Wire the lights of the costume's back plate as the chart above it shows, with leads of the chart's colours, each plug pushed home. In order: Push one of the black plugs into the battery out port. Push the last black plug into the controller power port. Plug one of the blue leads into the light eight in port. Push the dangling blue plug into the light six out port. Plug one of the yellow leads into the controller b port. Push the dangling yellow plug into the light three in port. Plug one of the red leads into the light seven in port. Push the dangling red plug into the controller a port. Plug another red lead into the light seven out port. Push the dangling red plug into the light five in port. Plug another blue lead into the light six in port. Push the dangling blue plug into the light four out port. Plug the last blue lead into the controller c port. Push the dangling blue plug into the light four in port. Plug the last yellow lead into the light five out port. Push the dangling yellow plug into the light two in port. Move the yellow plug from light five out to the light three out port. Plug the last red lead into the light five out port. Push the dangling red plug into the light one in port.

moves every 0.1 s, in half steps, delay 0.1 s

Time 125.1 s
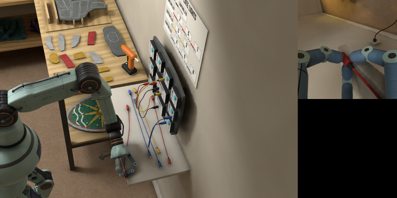C548 R494908493529549418542570558012t500485633i513506633m488507633e451794539

R501476508i495498497
R497448518502502499500t500507496i490495494m509495494
R488424533505508496500t500511492i483492487m516491487
R475414546510516491500t500516488i479489481m522488480
R469410554517530482500
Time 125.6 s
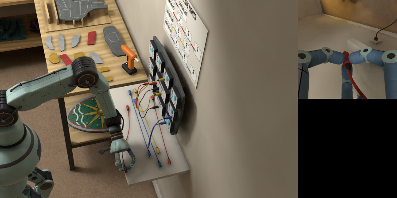C548 R493898496528551419545568558008t500487632i510505632m490505632e447785540

R468414555524542477500i480490482
R468416557531552473500
R467422553535556472500
R468420555539558470500
R466418556539558470500
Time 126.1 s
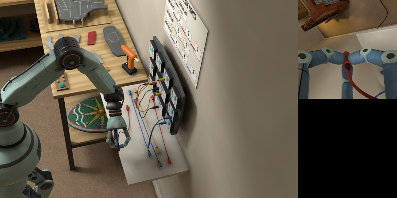C548 R483875512511566426578541548007t500487632i510505631m490505632e432762542

R463416561538556469500
R462416563538552469500
R462414563536548469500t500517488i478489481m522488480
R459416562534542470500
R459418562532538470500
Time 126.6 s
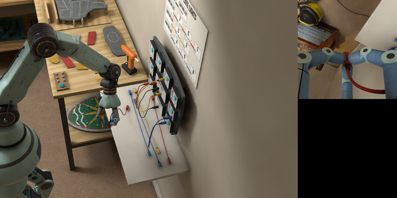C548 R473853529503587450599503512007t500488632i510505631m490505632e411742535

R460418564532536470500
R460418564532534470500
R459416566532530470500
R458418564533526472500
R460420564535524472500
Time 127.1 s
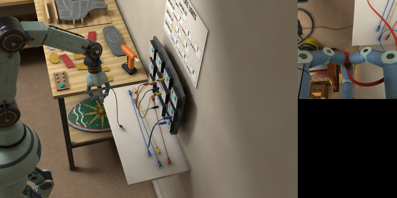C548 R462831546518595475594476477007t500488632i510505632m490506632e384730526

R460418564537524473500t500517487i478488480m523487479
R457420567538522475500
R456424571539518479500
R457440573539516483500
R468492568528514489500
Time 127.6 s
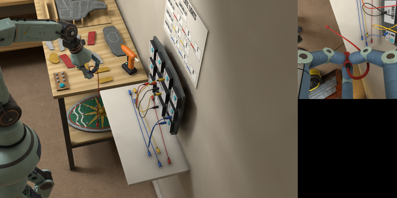C548 R451809565539592502580467449007t500488633i510505632m490506633e363728511

R479544557516514491500
R494576538510514486500
R505584515510512480500
R515588506518514486500
R523594507530520496500
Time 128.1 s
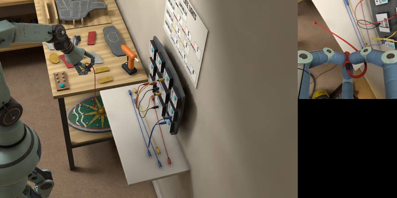C548 R447820577552585510567466434007t500488633i510505632m490506633e366728511

R537598509542530512500
R546594510550534524500
R552586510553536527500
R554578510554536524500
R558570510557534521500
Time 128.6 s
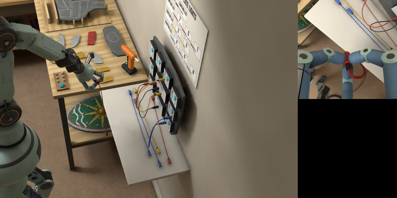C548 R457845581547584528547503412007t500488633i510505632m490506633e381729526

R563564511561534520500
R565562512562538515500
R564556515561540507500
R567552518557546494500
R569544517546550481500
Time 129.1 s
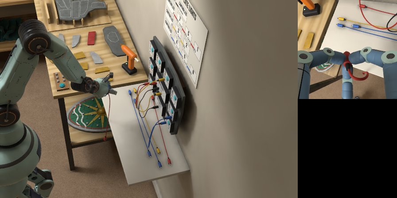C548 R473862586548568556513558419007t500488633i510505632m490506633e409741536

R571536517534554468500
R571528517523554461500
R576520521518556458500
R584514525519556454500
R582508526516546459500
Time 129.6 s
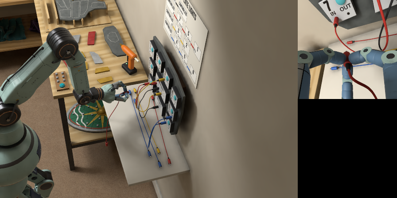C548 R493870592585533541498580440007t500489632i510505632m490506633e427764556

R573506522515532470500
R563502517510520480500
R551502513505510490500
R530500507
R511500501
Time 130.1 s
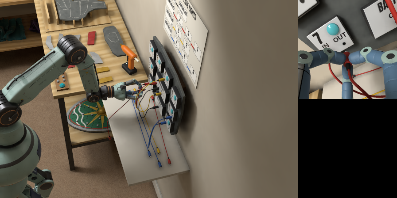C548 R512870597598507519503586450007t500489632i510505632m490506633e433783568

hold
hold
hold
R509498501500494500500
R516496503500490500500
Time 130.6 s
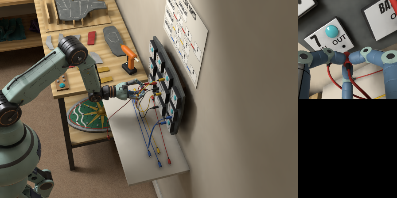C548 R513870597598507519503586450007t500489632i510505632m490506633e433783568

R516496505498492501500
R516498505
R516500505
R516500505
R516500505
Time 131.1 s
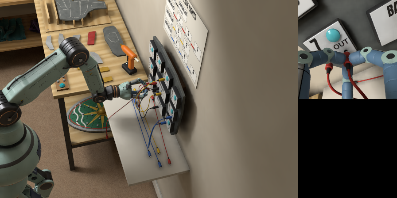C548 R517869599597507524506586449007t500489633i510505632m490506633e435783566

R518500504
R523500505
R523500507
R521500506
hold
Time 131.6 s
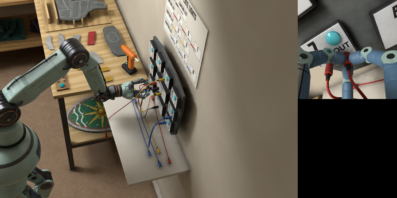C548 R520869600597508524506586449007t500489632i511506632m490506633e435784565

hold
hold
R509500501m522486479
R504500501t500509492i486492488m514491487
R502500499t500498498i499500497m501499496
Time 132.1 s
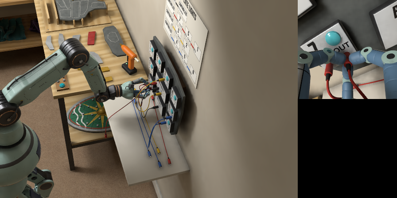C548 R520869600597508524506586449007t500489632i510506632m490506633e435784565

R499500498t500491501i507504501m493504500
R495500497t500491501i508506501m492505500
R486498496t500492501i508506502m492505501
R475498494t500497500i504503501m496502501
R465500490t500496500i504502500m495502501
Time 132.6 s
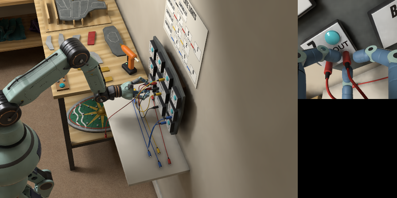C548 R519869599597508524506586449024t500480633i517510632m483510632e435784565

R449500485494498506500
R435498481484496514500
R432498480466490524500m499501500
R437498481449484531500
R441498480442476534500
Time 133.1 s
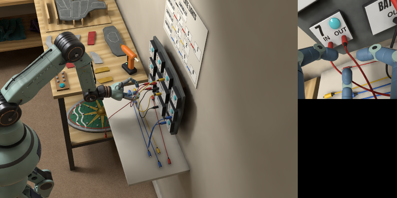C548 R504870595595520526500579438032t500476633i521512632m478512633e430773564

R443500481441472532500
R444500483440466530500
R442500483442462528500
R443504481445458524500
R443510481447452519500
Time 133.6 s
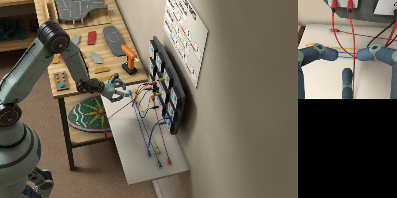C548 R488871590577558527507535406033t500475633i521512632m479512633e417753553

R445518480449450512500
R446526478448446509500
R451536478451446504500
R455542479451444499500
R460550480453442499500
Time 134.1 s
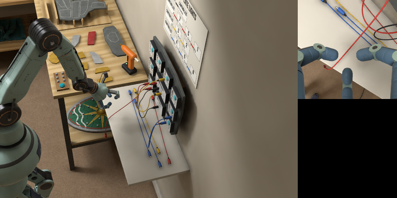C548 R472877584558578525549491413033t500475633i521512632m479512633e413748549

R466552480455444498500
R470556480458442499500
R471558482458440499500
R476560485460440499500
R479564488460438499500
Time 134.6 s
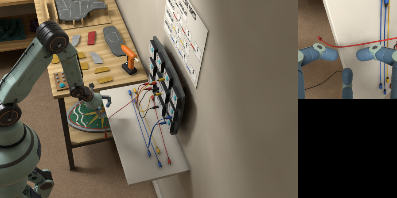C548 R463892578548586519584462461033t500475633i521512632m479512633e419754553

R484566490462440500500
R489572491465442501500
R492586494475458502500
R495598497486478502500
R500592500492492503500
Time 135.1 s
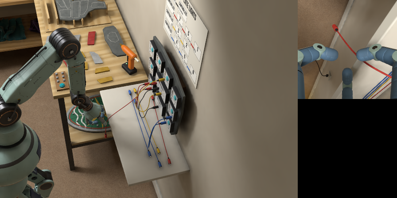C548 R459912576540591513588458522033t500475633i521512632m479512633e429770561

R503576501
R503558501
R504540501502500499500
R502520499
hold
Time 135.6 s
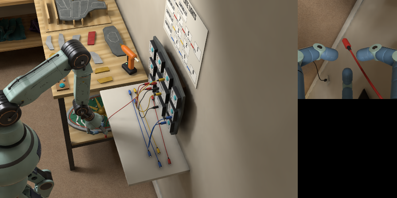C548 R459932576538592511588460526033t500475633i521512632m479512633e436788567

R500500500
hold
R500502500
R505516503500502494500
R511530507499506490500
R513538508498508488500
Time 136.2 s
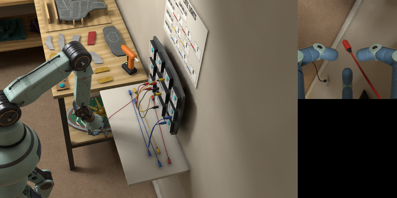C548 R460934576540591511587458526033t500475633i521512632m479512633e437791567

R515538506500506487500
R514532504
R511524503
R507512502499500498500
hold
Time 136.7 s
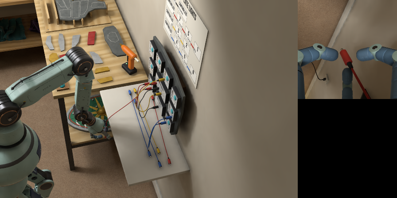C548 R464943578547588509585452522033t500475633i521512632m479512633e438802571

R500500500
Rt500506500i496498500m505497500
hold
Ri496498500
Rt500503500i496498500m505497500
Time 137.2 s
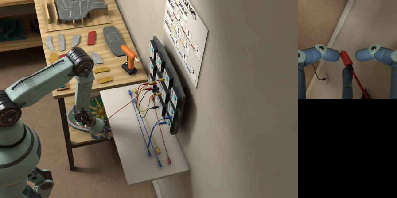C548 R464943578548587509584451523026t500480633i519511632m481511633e438802571

Rt500503500i496498500m505497500
Rt500503500i496498500m505497500
Rt500504500i496497500m505497500
Rt500504500i496497500m505497500
Rt500504500i496497500m505497500
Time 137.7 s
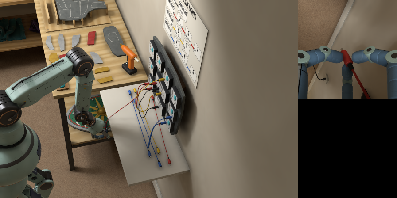C548 R464943578548587509584451523014t500484633i514508632m488507633e438802571

Rt500500499i499500499m502499498
Rt500506495i490495493m510495492
Rt500512490i482491484m517490483
Rt500516487i478488479m522488478
Ri479489482m521489481
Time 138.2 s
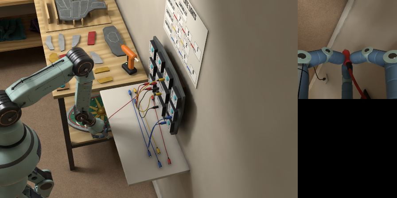C548 R464943578548587509584451523008t500487632i511506631m491505632e438802571

Rt500515489
hold
hold
R491478499t500515488
R482452496
R479426494
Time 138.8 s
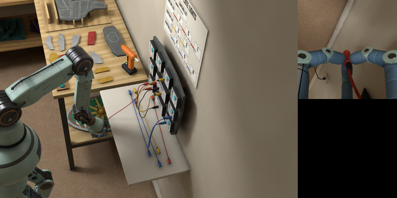C548 R463940577548587509584451522007t500488632i511506631m491505631e437800571

R484410495
R491400497502502499500
R495398497506508500500
R500402500516526503500
R506406504529544505500
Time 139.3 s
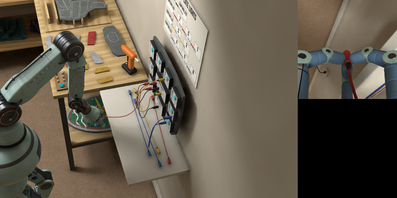C548 R459914576548587510585451516007t500488632i511506631m491505631e430776567

R509416508536554507500
R512422511540556506500
R514426516541556503500
R517428520540554501500
R518430523543554503500m521490482
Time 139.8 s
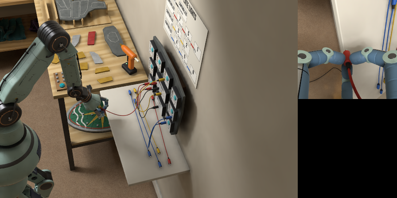C548 R462892580551585517581460456007t500488632i511506631m491505631e418756556

R521430525545554502500
R521430527547552501500
R520428529549550501500
R518428530551548500500
R519430532552548500500
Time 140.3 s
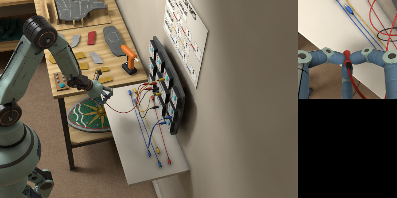C548 R468872587559577525548492413007t500488632i511506631m491505632e408745549

R519430532554546497500
R519432532553544495500
R523434532557542494500
R532442534558540491500
R542452532558536491500
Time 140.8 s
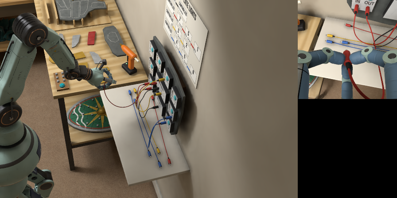C548 R474853596573559534510540409007t500488632i511506631m491505632e400739545

R550464532558534489500
R561478531559534487500
R566490529561534486500
R569498526560530484500i480488481
R573502522557526481500
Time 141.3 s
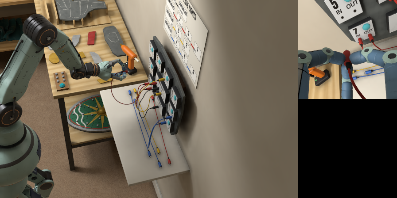C548 R490845604589532533491583445007t500488632i511506631m491505632e407746553

R570506519543518484500
R565506519527512487500
R554502516514506491500
R540502512
R521500506t500515487m520491483
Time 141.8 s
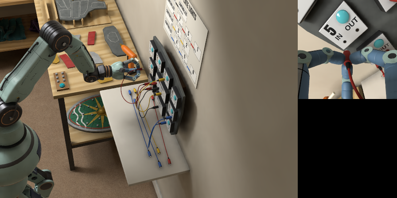C548 R507845609595512528496596472007t500488632i511506631m491505632e419760563

hold
hold
hold
hold
R509500501501500497500
R516500503
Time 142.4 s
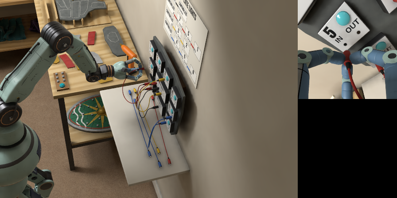C548 R509845610595512528496596472007t500488632i511506631m491505632e420761563

R518500504501500497500
R516498503
R514500504
R516500505
R516500505
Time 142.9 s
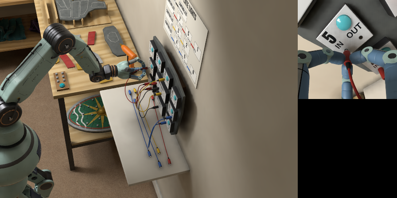C548 R513845611595510528498596473007t500488632i511506631m491505632e422764563

R518500504
R521500506
R523500505
hold
hold
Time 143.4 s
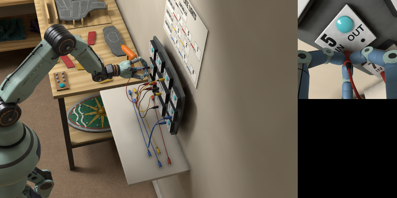C548 R516845612595511528498596473008t500488631i512506631m491506631e423765563

Rt500514489m520488480
hold
hold
hold
R508500499t500513490i481490484m519489483
R504500499t500506496i490495494m509495493
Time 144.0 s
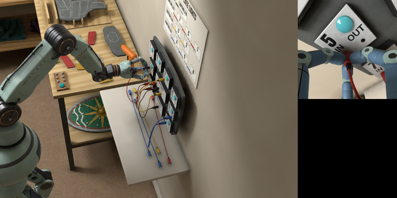C548 R516845612595510528498596473008t500488631i512506631m491505631e423765563

R501500497t500499500i499500500m501500500
R499500498t500497500i502501500m498501500
R494498496t500495500i504502500m496503500
R488498496t500493500i506504500m492505500
R477500493t500495501i505504501m492505500
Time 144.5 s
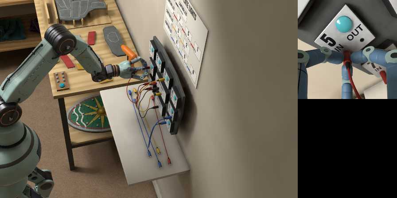C548 R515845611595510528498596473014t500484631i514507631m488507632e423765563

R465500490498500501500t500495501i505503501m493504500
R447500486494498502500m496502501
R432500480486494502500
R427500478466482505500m500500501
R432500478446474507500
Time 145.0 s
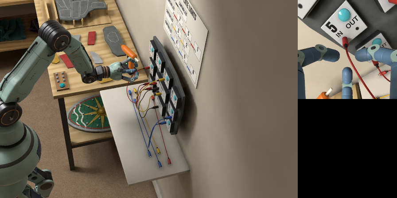C548 R501845608594514531497593464028t500478632i520511632m480511633e418759562

R436500479437468506500
R441500480435464502500
R443502481439462499500
R444504483439460499500
R443508487441456499500
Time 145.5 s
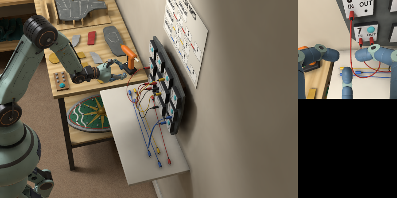C548 R484846602582538544515559421029t500478632i520511632m481511633e408745550

R447512492442454496500
R451520499444452495500
R454528507446450497500
R458534514450450495500
R464536518451448493500
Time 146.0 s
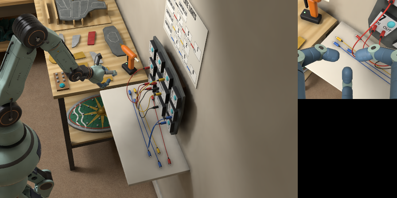C548 R470852602563559550555512417029t500478632i520511632m481511633e401739543

R469538521453446492500
R470540523453444492500
R475538525455446492500
R475540527457444491500
R478540528457442491500
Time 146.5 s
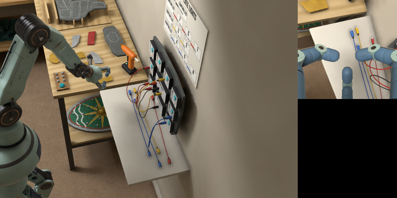C548 R461863608544576547587476457029t500478632i520511632m481511633e402741546

R480540528459442490500
R480542530461442490500
R480544530461440492500
R484546528462438494500
R486548528462438494500
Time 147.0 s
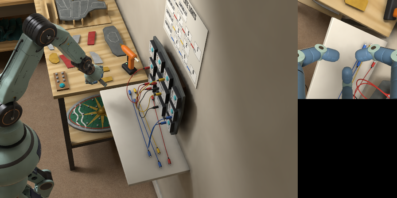C548 R456875615529589536590462521029t500478632i520511632m481511633e406747555

R490548528465436495500
R496548527467438496500
R502550525470438497500
R511554522467436496500
R527556518467438496500
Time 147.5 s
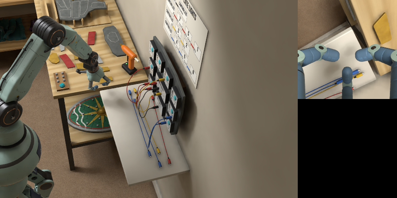C548 R454889622517597518558475578029t500478632i520511632m481511633e412758567

R544560519469442495500
R566554520481464494500
R583544523492486494500
R585528521
R575514517
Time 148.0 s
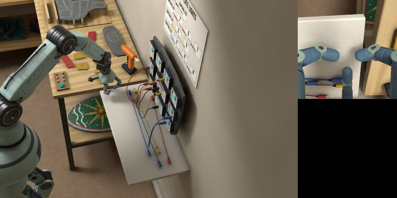C548 R470902627516599505526491596029t500478632i520511632m481511633e421777577

R558504515501500497500
R542502512
R521500508
R507500502
hold
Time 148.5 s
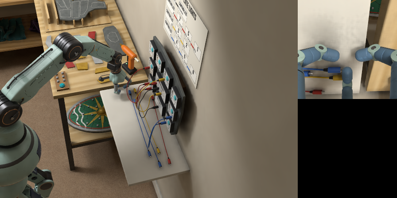C548 R482904630517598505526490596029t500478632i520511632m481511633e426787578

hold
R523500492497500509500
R546502485496498518500
R556506479494498521500
R554508480494498521500
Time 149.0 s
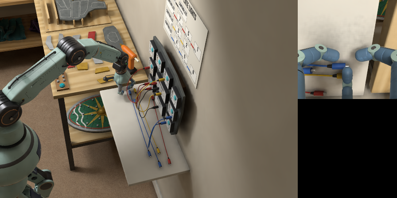C548 R488904628509600503526495596029t500478632i520511632m481511633e430792577

R535514486496500514500
R517522494
R506516498500500500500
hold
Rt500505500i496498500m503498501
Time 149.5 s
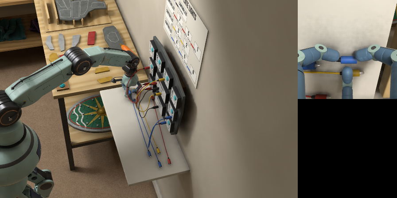C548 R494906626501600501526499597027t500478632i520511632m482510631e436805575

hold
hold
Rt500504500i496498500m502499502
Ri496498500
Rt500503500i500501500m497502502
